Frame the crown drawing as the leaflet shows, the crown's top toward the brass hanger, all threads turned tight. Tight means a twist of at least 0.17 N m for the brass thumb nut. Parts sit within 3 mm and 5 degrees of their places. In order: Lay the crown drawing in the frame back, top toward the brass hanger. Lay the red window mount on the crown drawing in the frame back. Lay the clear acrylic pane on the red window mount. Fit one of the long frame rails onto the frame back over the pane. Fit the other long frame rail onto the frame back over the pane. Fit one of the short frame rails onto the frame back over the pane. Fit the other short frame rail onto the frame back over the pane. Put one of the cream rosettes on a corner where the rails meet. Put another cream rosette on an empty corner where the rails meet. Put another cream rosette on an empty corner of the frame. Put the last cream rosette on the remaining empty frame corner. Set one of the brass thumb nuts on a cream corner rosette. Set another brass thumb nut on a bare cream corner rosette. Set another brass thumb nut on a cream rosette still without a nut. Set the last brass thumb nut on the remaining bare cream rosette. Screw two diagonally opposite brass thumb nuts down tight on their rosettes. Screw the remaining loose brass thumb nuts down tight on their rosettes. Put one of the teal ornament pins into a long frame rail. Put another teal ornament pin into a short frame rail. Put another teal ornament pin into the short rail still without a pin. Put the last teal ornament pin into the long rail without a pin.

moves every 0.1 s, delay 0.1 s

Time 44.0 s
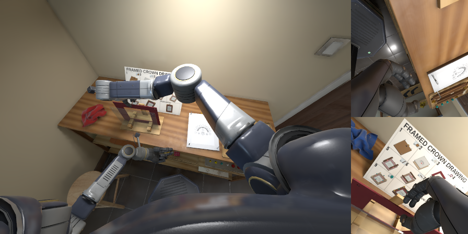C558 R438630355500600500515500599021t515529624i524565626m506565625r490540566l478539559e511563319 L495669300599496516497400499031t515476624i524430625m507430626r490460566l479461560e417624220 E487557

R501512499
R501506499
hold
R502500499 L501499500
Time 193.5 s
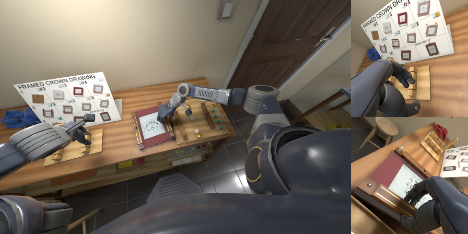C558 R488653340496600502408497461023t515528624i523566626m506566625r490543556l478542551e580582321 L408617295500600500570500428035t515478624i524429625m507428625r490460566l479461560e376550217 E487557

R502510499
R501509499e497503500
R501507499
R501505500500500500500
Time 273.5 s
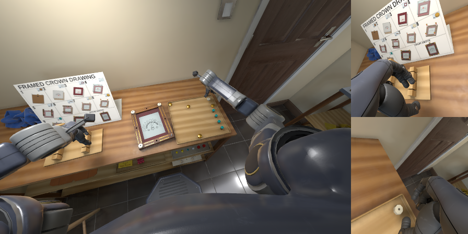C558 R560649393500600500568500573023t517521607i517573607m506543574r490540566l478539560e588596309 L408617295500600500570500428035t515478624i524429625m507428625r490460566l479461560e376550217 E487557

R506500502500492500500
R505503502500493500500
R505510501500494500500
R504516501500495500500
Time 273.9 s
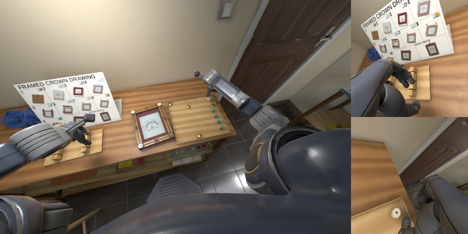C558 R561649394500600500560500580023t517521607i517573607m506543574r490540566l478539560e590596307 L408617295500600500570500428035t515478624i524429625m507428625r490460566l479461560e376550217 E487557

R503514500
R501509499
R500505499
hold
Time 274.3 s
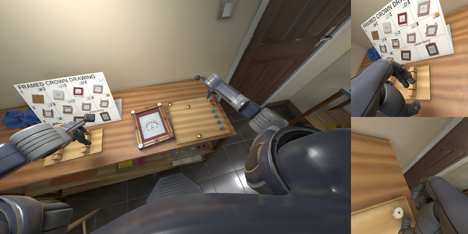C558 R563655395500600500556500583023t517521607i517573607m506543574r490540566l478539560e590598306 L408617295500600500570500428035t515478624i524429625m507428625r490460566l479461560e376550217 E487557

hold
hold
R501505499t500505500i500495500
R501511499
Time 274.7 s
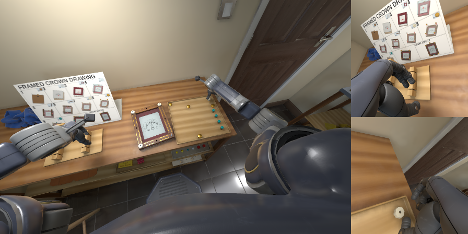C558 R563656395500600500556500583023t517521607i517573607m506543574r490540566l478539560e590598306 L408617295500600500570500428035t515478624i524429625m507428625r490460566l479461560e376550217 E487557

R500512499e498501501
R500508499t500503500i500495501
hold
R501501499i501495500
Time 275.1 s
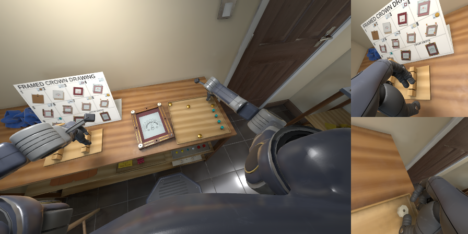C558 R563660395500600500556500583014t517526607i517567608m506543574r490540566l478539560e589599306 L408616295500600500570500428035t515478624i524429625m507428625r490460566l479461560e376550217 E487557

R501505499t501502500i501494500
R501510499t501503500i501494500
R499511499t501503500i501495500
R497509498t500504500i500494500
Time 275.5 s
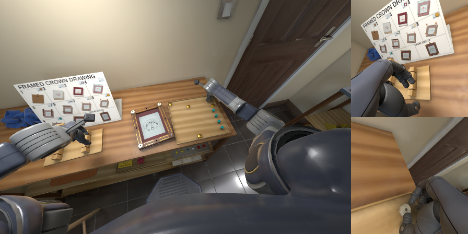C558 R563663395500600500556500583008t518529607i518561608m506543574r490540566l478539560e589600306 L408616295500600500570500428035t515478624i524429625m507428625r490460566l479461560e376550217 E487557

R495505496t500504500
R493502494t500504500i500497500
R492501493t500504499
R492500494t500497500i499509500
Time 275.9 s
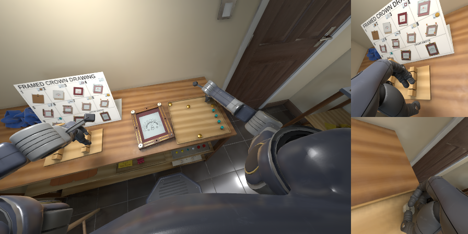C558 R560665394500600500556500583001t518533607i519555608m506543574r490540566l478539560e588601305 L408616295500600500570500428035t515478624i524429625m507428625r490460566l479461560e376550217 E487557

R494493496t499488500i498520500
R498484498t499487501i497523499
R500476499t499490501i498512499e506491503
R501475499t500496500i500502500e507490503
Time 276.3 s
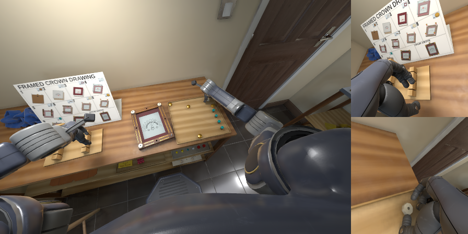C558 R558661392500600500556500583021t517523607i516575607m506543574r490540566l478539560e588601305 L408617295500600500570500428035t515478624i524429625m507428625r490460566l479461560e376550217 E487557

R501481499i500496500e505492503
R500488499i500497501
R500494499
hold
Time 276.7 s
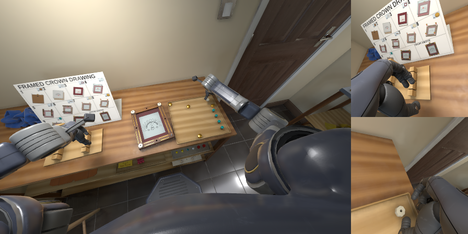C558 R558653392500600500556500583023t517521607i516573608m506543574r490540566l478539560e590598306 L408616295500600500570500428035t515478624i524429625m507428625r490460566l479461560e376550217 E487557

hold
R502505500t500505500i501495500
R504510500
R504513500i501495500
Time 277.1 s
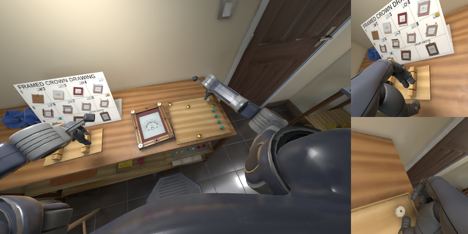C558 R559655393500600500556500583019t517523607i517571608m506543574r490540566l478539560e590598306 L408616295500600500570500428035t515478624i524429625m507428625r490460566l479461560e376549217 E487557

R504513500i500495500
R502509500t500501500i500495500
R502505500t500502500i500495500
R501503500t501503500i501495500
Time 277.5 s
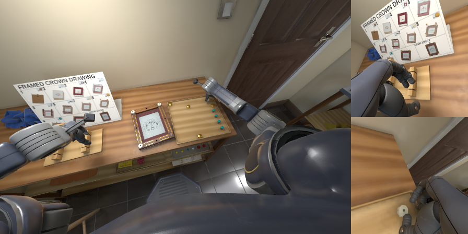C558 R560660393500600500556500583013t517526607i517565608m506543574r490540566l478539560e589599305 L408616295500600500570500428035t515478624i524429625m507428625r490460566l479461560e376549217 E487557

R500502499t501504500i501495500
R500505499t501504500i501495500
R500510499t500504500i501495500
R499511499i500496500
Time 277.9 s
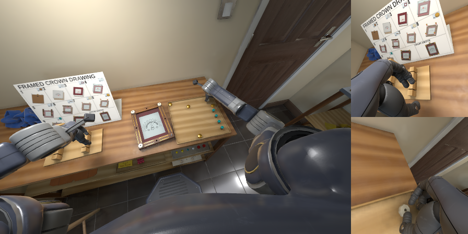C558 R560662393500600500556500583006t518530607i519559608m506543574r490540566l478539560e589600305 L408616295500600500570500428035t515478624i524429625m507428625r490460566l479461560e376549217 E487557

R498508499t500503500
R495504499t500503500
R492500499t500498500i499508500
R494494499t499487499i498519499
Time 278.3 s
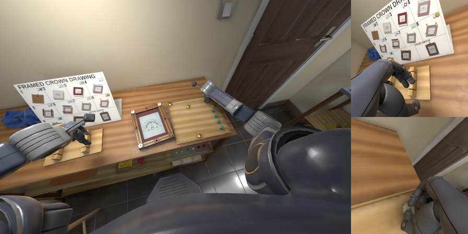C558 R558665393500600500556500583000t518534607i519556608m506543574r490540566l478539560e587601305 L408616295500600500570500428035t515478624i524429625m507428625r490460566l479461560e376550217 E487557

R498485499t499486499i498522498e504493503
R500477499t499490500i498512500e507490503
R501475499i499502500e506491502
R500480499i500497501e503494502
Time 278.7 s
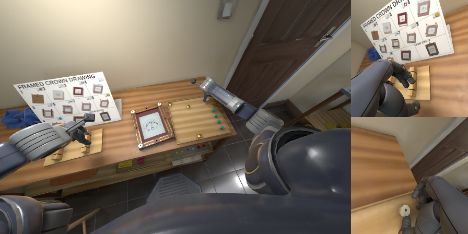C558 R557658393500600500556500583024t517521606i516576607m506543574r490540566l478539560e588599306 L408616295500600500570500428035t515478624i524429625m507428625r490460566l479461560e376550217 E487557

R500486499e502496502
Re501498501
hold
hold
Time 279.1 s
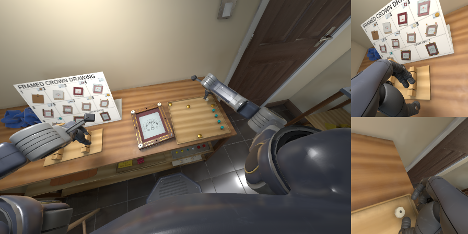C558 R557653393500600500556500583023t517520607i516573608m506543574r490540566l478539560e589597307 L408616295500600500570500428035t515478624i524429625m507428625r490460566l479461560e376550217 E487557

hold
R500494499500503500500
R500488499501506500500
R500487499501506500500
R500490499500506500500
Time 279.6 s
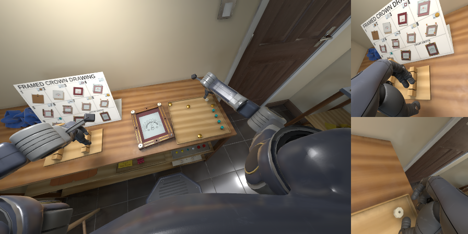C558 R557652393500600500559500581023t517521607i516573608m506543574r490540566l478539560e589597307 L408616295500600500570500428035t515478624i524429625m507428625r490460566l479461560e376550217 E487557

R500494499500508500500
R501498499500510500500
R501499499500511500500
R500500499500512500500
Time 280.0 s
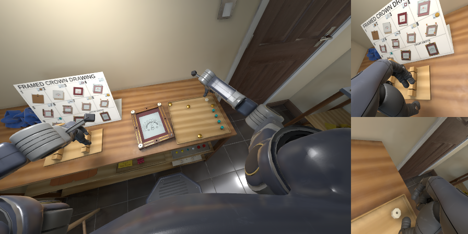C558 R557649393500600500569500573023t517521607i516573608m506543574r490540566l478539560e587596310 L408616295500600500570500428035t515478624i524429625m507428625r490460566l479461560e376550217 E487557

R500500499500511500500
R500500499500508500500
R500504499500507500500e493497506
R501508499500508500500
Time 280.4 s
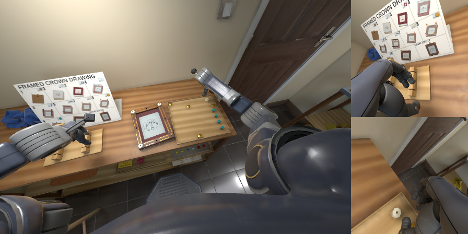C558 R557649393500600500578500562023t517521607i516573608m506543574r490540566l478539560e583596312 L408616295500600500570500428035t515478624i524429625m507428625r490460566l479461560e376550217 E487557

R500510499500506500500
R500511499500504500500
R500510499
R501508499
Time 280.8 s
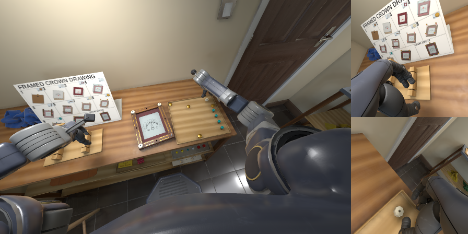C558 R557652393500600500584500554023t517521607i516573608m506543574r490540566l478539560e580596313 L408617295500600500570500428035t515478624i524429625m507428625r490460566l479461560e376550217 E487557

R501504499
hold
hold
R503506500
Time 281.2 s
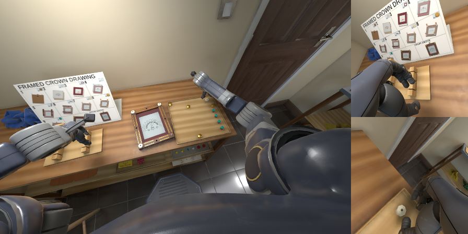C558 R557655393500600500585500553023t517521607i516573608m506543574r490540566l478539560e579597313 L408616295500600500570500428035t515478624i524429625m507428625r490460566l479461560e376550217 E487557

R505513500
R505516499
R503516499
R502516499
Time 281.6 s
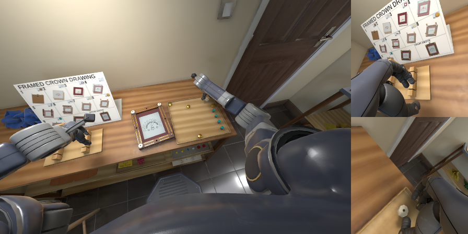C558 R558659393500600500585500553023t517521607i516573608m506543574r490540566l478539560e578599312 L408617295500600500570500428035t515478624i524429625m507428625r490460566l479461560e376550217 E487557

R501514499
R500511499
R500508499
hold
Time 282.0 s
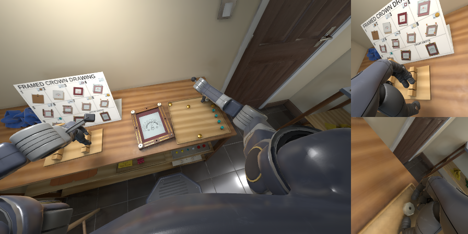C558 R559666393500600500585500553023t517521607i517573607m506543574r490540566l478539560e576601312 L408617295500600500570500428035t515478624i524429625m507428625r490460566l479461560e376550217 E487557

R502502499500501501500
Rt500502500i500496501
Rt500503500
Rt501505500i501496501
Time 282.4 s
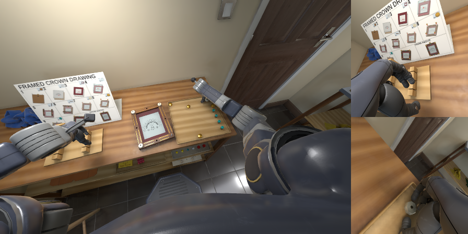C558 R559667393500600501585500553022t516521606i517572607m506543574r490540566l478539560e576601312 L408617296500600500570500428035t515478624i524429625m507428625r490460566l479461560e377550217 E487557

Ri501495500
Rt501503500
Rt500502500i500495500
Rt500503500i500496500
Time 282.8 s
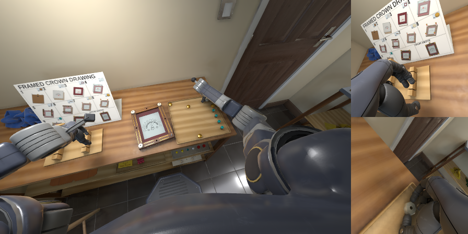C558 R559667393500600501585500553015t517525606i518566607m506543574r490540566l478539560e576601312 L408617296500600500570500428035t515478624i524429625m507428625r490460566l479461560e376550217 E487557

Rt500503500i500496501
Ri500498501
Rt500501500i500499500m500500499r500500499l501500499
Rt500502499i500498499m500500497r500500497l501500497
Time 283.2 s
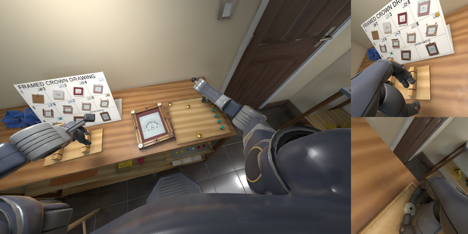C558 R559667393500600501585500553011t517527606i518563607m506543574r490540566l478539560e576601312 L408617295500600500570500428035t515478624i524429625m507428625r490460566l479461560e376550217 E487557

Rt501503499i501496499
Rm500500497r500500497
Rm500500497r500500497l500500498
hold
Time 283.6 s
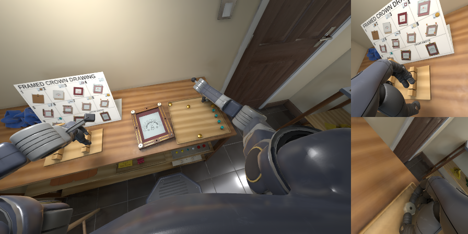C558 R559667393500600501585500553010t517528606i518563607m506543571r490540563l479539557e576601312 L408617296500600500570500428035t515478624i524429625m507428625r490460566l479461560e376550217 E487557

R500500499i500496499m500500497r500501497l500500498
R500492499e503494503
R499483498t499502499m500501498l500501498
R492477494500499500500
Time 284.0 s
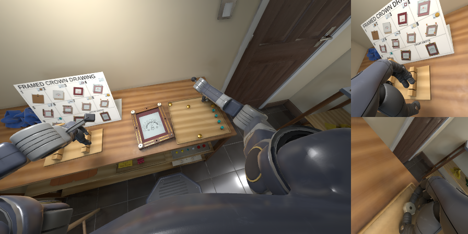C558 R559666393500600500585500553010t518529607i518564608m506543568r490541560l479540555e577600312 L408617295500600500570500428035t515478624i524429625m507428625r490460566l479461560e376550217 E487557

R482477487
R471478481500498500500
R463480476500498500500
R459482474500498500500e491501504
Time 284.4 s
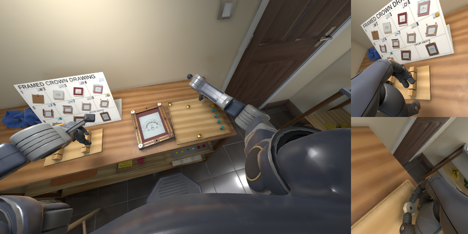C558 R549656387500600501584500555010t517529607i518564608m506544567r490541560l478541554e578600312 L408617295500600500570500428035t515478624i524429625m507428625r490460566l479461560e376550217 E487557

R459483472499497500500e489499506
R460484471499497500500e488501505
R460487468500496500500e486504503
R462491466500495500500e486505501
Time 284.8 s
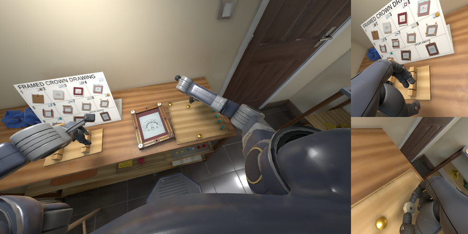C558 R532648374500600500581500558010t517529607i518564608m506544567r490541560l478541554e574600313 L408617295500600500570500428035t515478624i524429625m507428625r490460566l479461560e376549217 E487557

R464493464500494500500e486505501
R464495463499493500500
R465496462499493500500
R467497460500493500500
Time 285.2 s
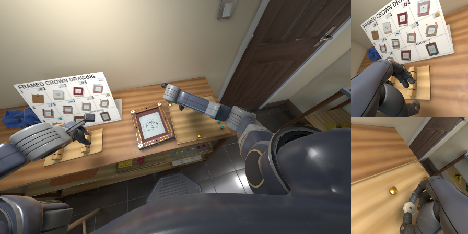C558 R517646361500600500576500565010t517529607i518564608m506544567r490541560l478541554e568603313 L408617295500600500570500428035t515478624i524429625m507428625r490460566l479461560e376550217 E487557

R469498458500492500500e484503501
R471500457500491501500e488488512
R475502456499491501500e489478519
R483506457499492500500e488480516
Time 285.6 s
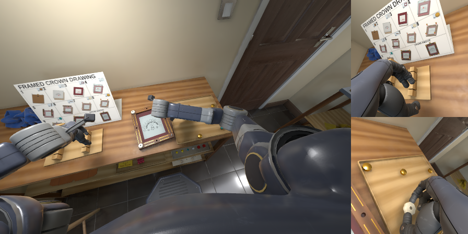C558 R502645340500600501567500575010t517529607i518564608m506544567r490541560l478541554e562603314 L408617295500600500570500428035t515478624i524429625m507428625r490460566l479461560e377550217 E487557

R488508459499492500500e488487510
R493508465499493500500e490494505
R496507473500495500500e492497503
R498505481500497500500e494499502
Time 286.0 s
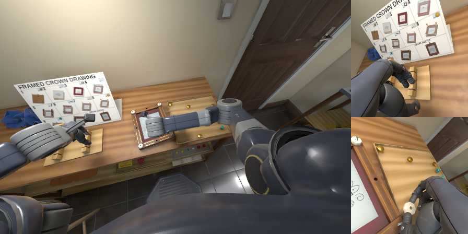C558 R497649324500600500558499581010t517529607i518564608m506544567r490541560l478541554e557597319 L408617295500600500570500428035t515478624i524429625m507428625r490460566l479461560e377550217 E487557

R499503489499498500500e496499501
R500501495
R501500498
hold
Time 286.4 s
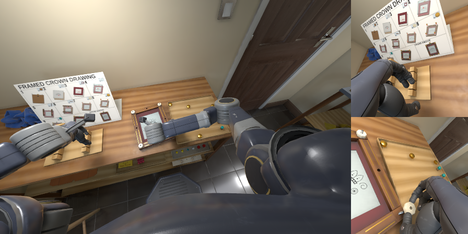C558 R497650320500600500556500583010t517529607i518564608m506544567r490541560l478541554e555597320 L408617295500600500570500428035t515478624i524429625m507428625r490460566l479461560e377550217 E487557

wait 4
R502500500
hold
hold
hold
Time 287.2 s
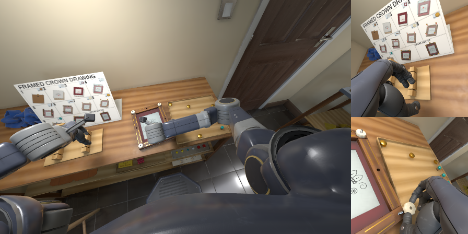C558 R497650320500600500556500583010t517529607i518564608m506544567r490541560l478541554e555597319 L408617295500600500570500428035t515478624i524429625m507428625r490460566l479461560e376550217 E487557

R500507498
R500513498501499501500
R501513499
R502511499
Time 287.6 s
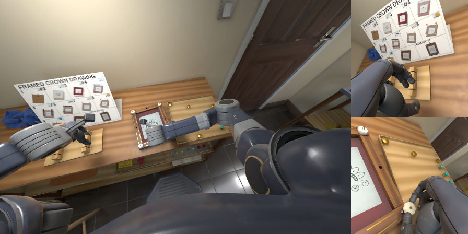C558 R497653319500600501555500583010t517529607i518564608m506544567r490541560l478541554e555598319 L408617295500600500570500428035t515478624i524429625m507428625r490460566l479461560e377550217 E487557

R502510499
R501509499
R500509499
R501508499
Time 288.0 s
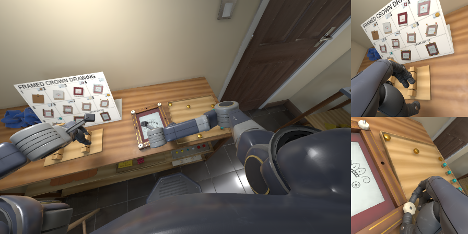C558 R497658319499600501555500583010t517529607i518564608m506544567r490541560l478541554e556600318 L408617295500600500570500428035t515478624i524429625m507428625r490460566l479461560e376550217 E487557

hold
R501501500
Re499496503
hold
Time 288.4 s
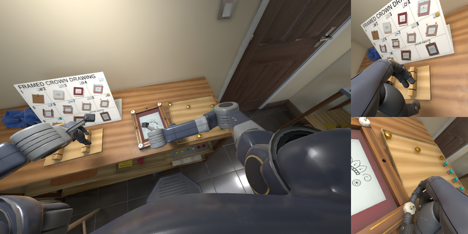C558 R497660319500600501555500583010t517529607i518564608m506544567r490541560l478541554e556601317 L408617295500600500570500428035t515478624i524429625m507428625r490460566l479461560e377550217 E487557

hold
Rt499501499i501496498r500501499
Rt499500500i500499500r500501500
Rt500499500i500501500r500499500
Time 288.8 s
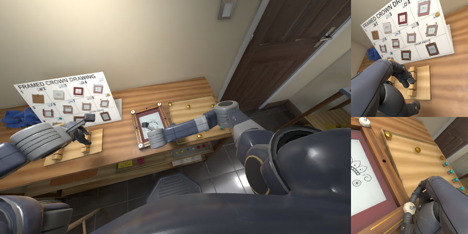C558 R497660319499600501555500583010t517529607i518564608m506544567r490541559l478541554e555600318 L408617295500600500570500428035t515478624i524429625m507428625r490460566l479461560e377550217 E487557

Rt500498500i499502500r500499501
Rt500496501i499504500
Rt500495501i500505500
Rt500495500i499507500m500499503r500500502l500499502
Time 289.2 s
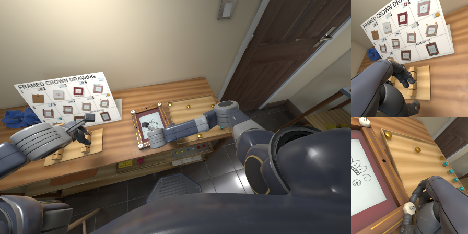C558 R497660319499600501555500583015t517526607i517566608m506544567r490540560l478541554e555600318 L408617296500600500570500428035t515478624i524429625m507428625r490460566l479461560e377550217 E487557

Rm500499505r500499503l500499504
Rt500498499i500502500m500500506
Rt500500499r500500502l501499504
R501499499m500500503r500500502l500500502
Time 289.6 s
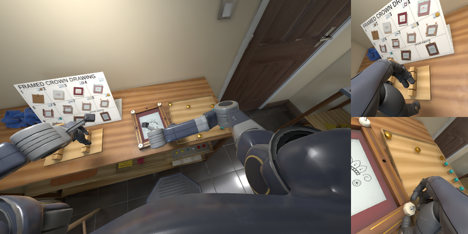C558 R497660319499600501555500583021t517522607i517572608m506544572r490540563l478539557e555600318 L408617296500600500570500428035t515478624i524429625m507428625r490460566l479461560e376550217 E487557

R501495499t500501500r500500502
R501490499r500500502l500500501
R501486500
R501484500
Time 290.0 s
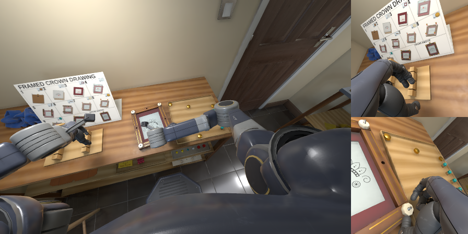C558 R497658319499600501555500583020t517522606i517571608m506543574r490540565l478539559e555599318 L408617295500600500570500428035t515478624i524429625m507428625r490460566l479461560e377550217 E487557

R501482500
R501482499e497488508
R501481499r500500501e496483511
R501481499e495479512
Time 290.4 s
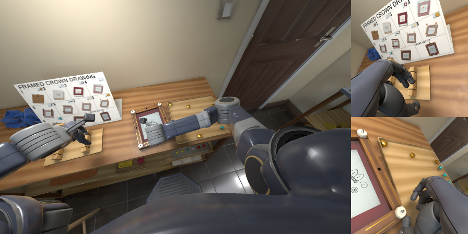C558 R497649319499600501555500583020t517523607i517571608m506543574r490540565l478539560e555596320 L408617296500600500570500428035t515478624i524429625m507428625r490460566l479461560e376550217 E487557

R501485499e496481510
R501490499e497487507
Re499494503
hold
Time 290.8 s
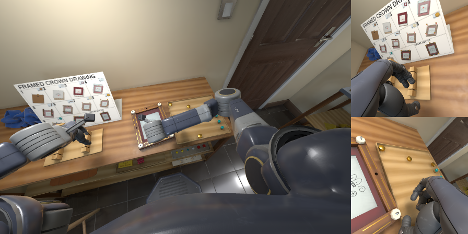C558 R497644319499600501555500583020t517523607i517571608m506543574r490540566l478539560e553589324 L408617295500600500570500428035t515478624i524429625m507428625r490460566l479461560e377550217 E487557

hold
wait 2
Rt500498504i499503506m500500505
Rt501489513i500514514m499505522
Rt500477517i503526516m499528544
